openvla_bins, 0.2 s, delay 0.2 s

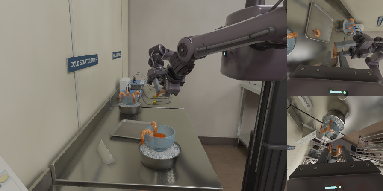R 86 -16 843, 10 74 -66, 83 30 47, 45. L 95 -21 810, -15 41 90, 3 -91 42, 26. Base. Camera 435, 2 -97 -25

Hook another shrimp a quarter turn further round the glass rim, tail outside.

128 128 128 128 128 128 100 128 128 128 128 128 128 32 128 128 128
